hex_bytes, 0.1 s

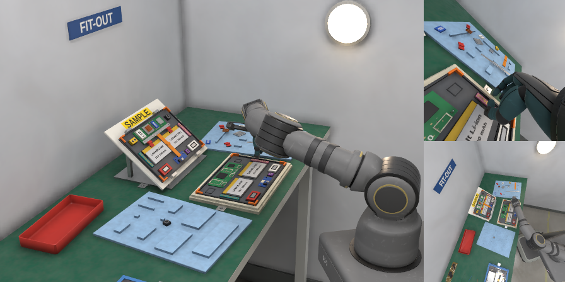R 129 727 1502, -7 100 4, 45 0 89, 4, tips 15 27 91, 15 51 92, 6 37 61. Base. Camera 764, -1 41 91, 100 3 0

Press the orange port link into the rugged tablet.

800800800800800800F328008008008008008007F37FD803800800800
